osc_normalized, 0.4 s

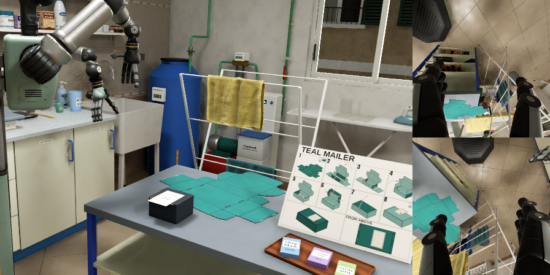R 480 73 403, 0 0 -100, 0 100 0, 126, tips 0 -75 145, 23 74 147, 0 74 147, -23 74 147. L 422 334 200, 25 -16 -95, 80 59 11, 126, tips 0 76 145, 23 -74 147, 0 -74 147, -23 -74 147. Base. Camera -34 -1772 639, 43 87 -25, 90 -43 5

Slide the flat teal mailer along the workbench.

[0.000, 0.000, 0.000, 0.000, 0.000, 0.000, -1.00, 0.000, 0.000, 0.000, 0.000, 0.000, 0.000, 0.000, 0.000, 0.000, 0.000, 0.000, 0.000, 0.017, 0.002, 0.014, 0.010, -0.004, 0.073, -1.00, 0.000, 0.000, 0.000, 0.000, 0.000, 0.000, 0.000, 0.000, 0.000, 0.000, 0.000, 0.000, 0.000, 0.000, 0.000]
